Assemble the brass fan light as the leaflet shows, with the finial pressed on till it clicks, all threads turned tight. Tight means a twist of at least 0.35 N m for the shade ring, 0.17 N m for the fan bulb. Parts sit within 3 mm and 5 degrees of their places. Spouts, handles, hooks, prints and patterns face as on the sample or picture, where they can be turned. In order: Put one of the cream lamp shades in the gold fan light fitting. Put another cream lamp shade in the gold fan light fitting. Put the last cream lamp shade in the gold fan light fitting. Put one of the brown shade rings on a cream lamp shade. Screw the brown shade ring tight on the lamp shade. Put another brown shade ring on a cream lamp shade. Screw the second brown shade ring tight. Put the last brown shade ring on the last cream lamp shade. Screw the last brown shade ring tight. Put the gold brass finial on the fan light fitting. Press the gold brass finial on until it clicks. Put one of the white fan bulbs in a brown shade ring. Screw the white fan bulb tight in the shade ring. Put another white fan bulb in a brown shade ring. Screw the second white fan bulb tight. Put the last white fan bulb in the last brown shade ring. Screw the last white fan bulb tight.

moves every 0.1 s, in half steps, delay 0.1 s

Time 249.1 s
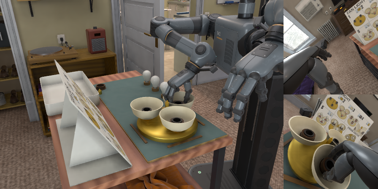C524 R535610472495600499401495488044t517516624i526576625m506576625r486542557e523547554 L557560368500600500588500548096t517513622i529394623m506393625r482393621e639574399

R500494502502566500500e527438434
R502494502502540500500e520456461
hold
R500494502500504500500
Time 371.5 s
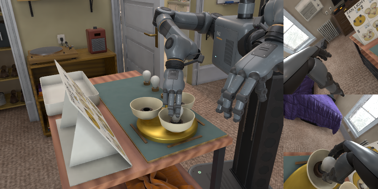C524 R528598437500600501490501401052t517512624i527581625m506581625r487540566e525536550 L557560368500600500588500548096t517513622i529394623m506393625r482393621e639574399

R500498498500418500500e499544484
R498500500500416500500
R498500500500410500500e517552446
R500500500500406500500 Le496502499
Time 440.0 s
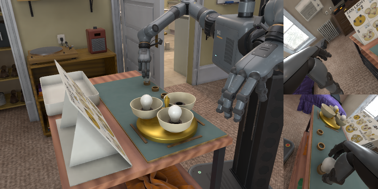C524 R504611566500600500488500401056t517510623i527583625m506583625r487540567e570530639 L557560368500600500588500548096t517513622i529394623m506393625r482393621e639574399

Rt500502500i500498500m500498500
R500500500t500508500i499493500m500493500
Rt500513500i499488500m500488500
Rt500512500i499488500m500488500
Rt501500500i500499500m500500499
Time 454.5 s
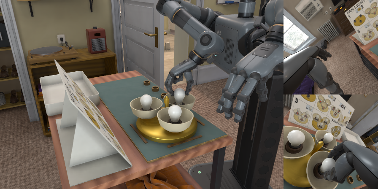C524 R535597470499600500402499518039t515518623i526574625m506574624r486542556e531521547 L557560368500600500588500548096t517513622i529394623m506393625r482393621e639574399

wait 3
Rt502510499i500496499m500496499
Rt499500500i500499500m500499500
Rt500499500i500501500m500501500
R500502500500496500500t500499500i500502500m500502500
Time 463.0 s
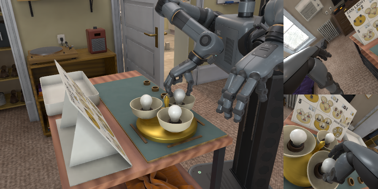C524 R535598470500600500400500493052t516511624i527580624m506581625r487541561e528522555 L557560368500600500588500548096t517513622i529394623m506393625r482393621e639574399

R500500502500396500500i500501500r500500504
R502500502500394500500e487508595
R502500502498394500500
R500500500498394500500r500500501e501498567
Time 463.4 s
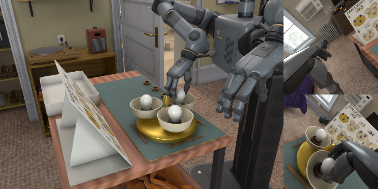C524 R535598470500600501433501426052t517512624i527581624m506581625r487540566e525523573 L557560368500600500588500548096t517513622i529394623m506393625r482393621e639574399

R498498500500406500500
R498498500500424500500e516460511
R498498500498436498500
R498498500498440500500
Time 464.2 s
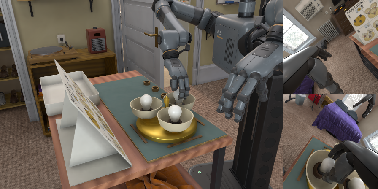C524 R535598470500600500536500407052t517512624i527581624m506581625r487540567e523529577 L557559368500600500588500548096t517513622i529394623m506393625r482393621e639574399

R502500500502410502500
R502500500502398500500e492562427
R500500500500394500500
R500500498500394500500e511530402
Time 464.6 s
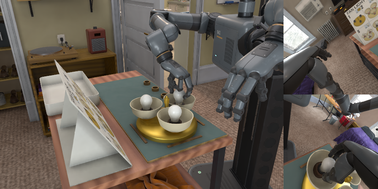C524 R535598470500600500586500449052t517512624i527581624m506581625r487540567e521543564 L557559368500600500588500548096t517513622i529394623m506393625r482393621e639574399

R500502500502394502500
R500500500502394502500e528502398
R500500500502394502500e535484403
R498500500501412504500e535464425
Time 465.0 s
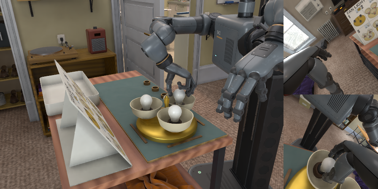C524 R535598470501600499597499525052t517512624i527581624m506581625r487540567e527544544 L557559368500600500588500548096t517513622i529394623m506393625r482393621e639574399

R498500500501438504500e528462449
R498500502501464504500
R498500502502486502500
hold
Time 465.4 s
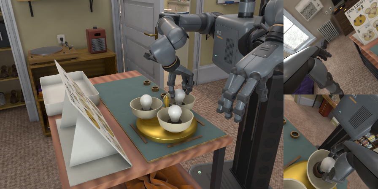C524 R535598470500600500579500561052t517512624i527581624m506581625r487540567e530540537 L557560368500600500588500548096t517513622i529394623m506393625r482393621e639574399

hold
hold
hold
Re497518506
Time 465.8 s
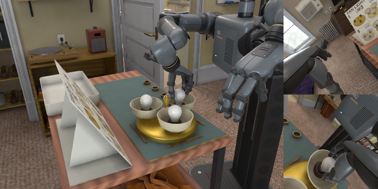C524 R535598470500600500579500561052t517512624i527581624m506581625r487540567e530540537 L557560368500600500588500548096t517513622i529394623m506393625r482393621e639574399

R500500502t500501500i500499500m500499500e495530507
R500502502500502500500t500507500i499494500m500493500e495532507
R500500502500504500500t500512500i499488500m500488500e495524505
R500500500500506500500t500511500i499489500m500489500e497516504
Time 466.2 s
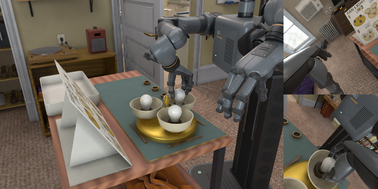C524 R535598470500600500580500560042t517518624i526576625m506576625r487540567e529546538 L557559368500600500588500548096t517513622i529394623m506393625r482393621e639574399

R500500500500508500500t500501499i500501500m500499499e497506504
R498500500500522500500t501508498i500499499m500498498r500500498e493500515
R498502498500542500500t502516497i500495499m500494497r500500497
R500502500500570500500t501517497i499492499m500492498r500500497
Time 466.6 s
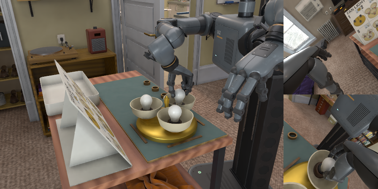C524 R535598470500600500589500545040t517519623i526576625m506576625r487540565e528547541 L557560368500600500588500548096t517513622i529394623m506393625r482393621e639574399

R500500502500592500500t501517496i499489498m500489497r500500497e471498576
R500500500498604500500r500500497
R500500500500608500500r500500497
R500500500498608500500t501518497r500500497e482478600
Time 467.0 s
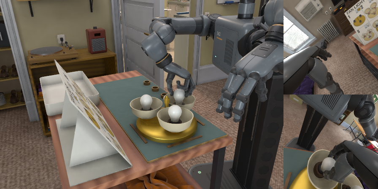C524 R535598470499600501596501474039t517519623i526575624m506575624r487540561e522546559 L557559368500600500588500548096t517513622i529394623m506393625r482393621e639574399

R500500500498608500500
R498500500498604500500r500501497
R498502500498596500500e510434563
R498502498498588500500
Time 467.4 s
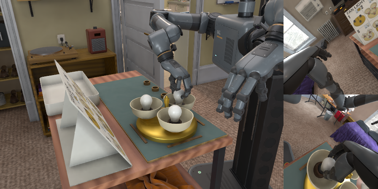C524 R535599470499600501552501414039t517519624i526575624m506575624r487541558e522536576 L557559369500600500588500548096t517513622i529394623m506393625r482393621e639574399

R498500498498576500500t501518496r500501499
R498500498498568500500
R498500500500566500500e518448500
R498502500500570498500
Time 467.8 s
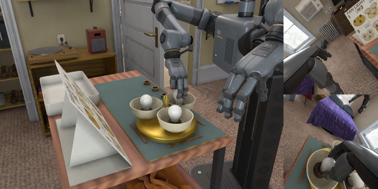C524 R535598470499600501501501400039t517519624i526575624m506574624r487542557e526521579 L557560368500600500588500548096t517513622i529394623m506393625r482393621e639574399

R498502498498576500500
R498500500498582500500
R498502500498594500500e492514458
R498502498498604500500
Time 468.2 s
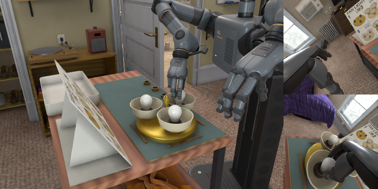C524 R535599470500600501444501417039t517519624i526575624m506574624r487542557e525524575 L557559369500600500588500548096t517513622i529394623m506393625r482393621e639574399

R498500498498608500500e507494414
R498500498500610500500
R498500498500610500500
R498500498502602500500e520508408
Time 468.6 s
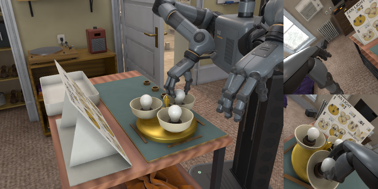C524 R535599470500600499402500483039t516518623i526574624m506574624r487542557e527524556 L557559368500600500588500548096t517513622i529394623m506393625r482393621e639574399

R498500500502576500500
R500500500502548500500
R500500500500524500500
hold
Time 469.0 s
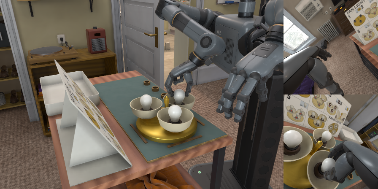C524 R535599470500600500403500523039t515518623i526574624m506574624r487542557e529525546 L557560368500600500588500548096t517513622i529394623m506393625r482393621e639574399

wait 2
Rt502513498i500495499m500495499
Rt501503500i500499500m500499500
R500500500500498500500t500499500i500501500m500501500
R500502500500496500500t500499500i500501500m500501500
R500502500500492500500t500498500i500502500m500502500
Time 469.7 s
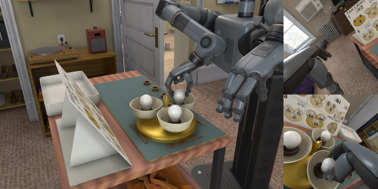C524 R535598470500600500402500522042t515517624i526575624m506575625r487542557e529525546 L557560368500600500588500548096t517513622i529394623m506393625r482393621e639574399

R500500500500484500500t500498500i500502500m500502500
R500500500500462500500t500495500i500505500m500505500r500499502e495488527
R500500500500436500500t501496500r500499505
R500500502500412500500t501498500r500498506
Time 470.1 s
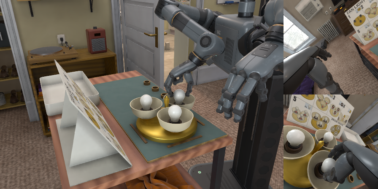C524 R535599470500600500400500501049t515513624i526579624m506579625r487542558e528523552 L557560368500600500588500548096t517513622i529394623m506393625r482393621e639574399

R502500502500398500500r500499506e482496590
R502500502500392500500r500500505
R502500502500392500500r500500503
R500500502498392500500r500500502e498504581
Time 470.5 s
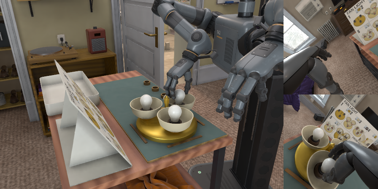C524 R535599470500600501426501433052t516512624i527581624m506581625r487540565e525524571 L557559368500600500588500548096t517513622i529394623m506393625r482393621e639574399

R500500502498396500500
R498498500498410500500e516464523
R500498500500428500500
R498496498500438500500
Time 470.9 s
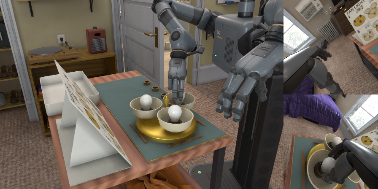C524 R535599470499600501487500401052t516512624i527581624m506581625r487540567e527518578 L557559369500600500588500548096t517513622i529394623m506393625r482393621e639574399

R498498498500438500500e493518497
R498498498500434500500e471578504
R500502502500432500500e464616505
R497502504500426500500
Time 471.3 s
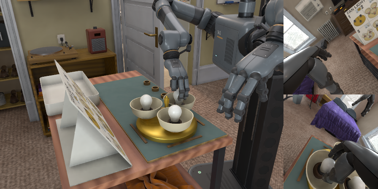C524 R535599470499600500533501406052t516512624i527581624m506581625r487540567e523531578 L557559368500600500588500548096t517513622i529394623m506393625r482393621e639574399

R500500502500412500500
R502498498500396500500
R502500498502390500500
R500500498502390500500e512522394
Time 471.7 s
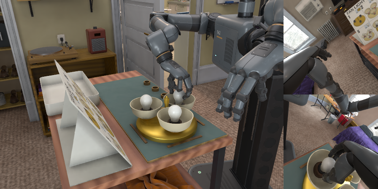C524 R535599470500600499585500447052t516512624i527581624m506581625r487540567e521546565 L557559368500600500588500548096t517513622i529394623m506393625r482393621e639574399

R498500500502390502500e521500392
R500500500502390502500e531488396
R500500500502390502500e538472401
R500502500501398504500e539458414
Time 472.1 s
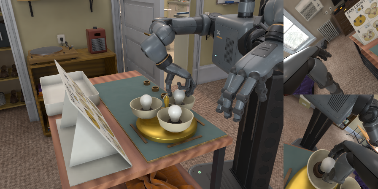C524 R535599470501600499597499525052t516512624i527581624m506581625r487540567e527545544 L557560368500600500588500548096t517513622i529394623m506393625r482393621e639574399

R498500500501424504500e535450437
R498500502501452504500
R498500502501476504500
R498500502
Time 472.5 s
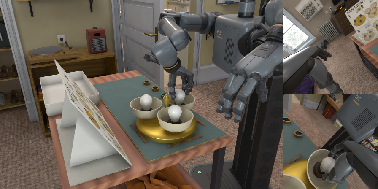C524 R535599470500600500573500568052t516512624i527581624m506581625r487540567e531539535 L557560368500600500588500548096t517513622i529394623m506393625r482393621e639574399

hold
hold
hold
Re498510502
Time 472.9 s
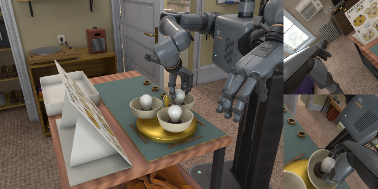C524 R535599470500600500572500569052t516512624i527581624m506581625r487540567e532539535 L557560368500600500588500548096t517513622i529394623m506393625r482393621e639574399

Re495524505
Rt501504500i500496500m500496500e495530505
R498500500500502500500t501510500i499491500m500490500e497526506
R498500500500506500500t500512500i499488500m500488500e497520506
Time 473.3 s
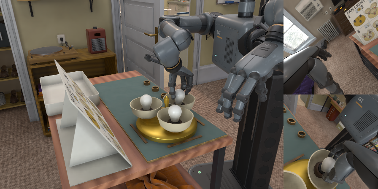C524 R535599470499600500573500569044t517516624i526577624m506577625r487540567e531544536 L557560368500600500588500548096t517513622i529394623m506393625r482393621e639574399

R500500500500508500500t500500499i500499500m500499500
R498500500500514500500t500506499i500497499m500497498r500500499
R498502500500532500500t502517497i500493499m500493497r500500497
R498500500500556500500t502525494i499489498m500489496
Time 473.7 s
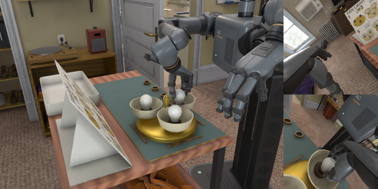C524 R535599470499600500581500559040t517519623i526576625m506576624r487540565e529546538 L557560368500600500588500548096t517513622i529394623m506393625r482393621e639574399

R500500500498582500500i499488498r500500497e472498560
R500502500498602500500t502524494i499485497m500485496r500500497
R500500500498610498500r500500497e469494598
R500500500498610498500r500500497
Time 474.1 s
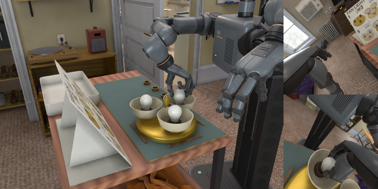C524 R535599470499600500600501493038t517520623i526575624m506575624r487540561e523545554 L557559369500600500588500548096t517513622i529394623m506393625r482393621e639574399

R500502500498610500500m500486496r500500497e484478605
R500502500498608500500
R498502498498602500500r500501498e503444576
R498502498498596500500
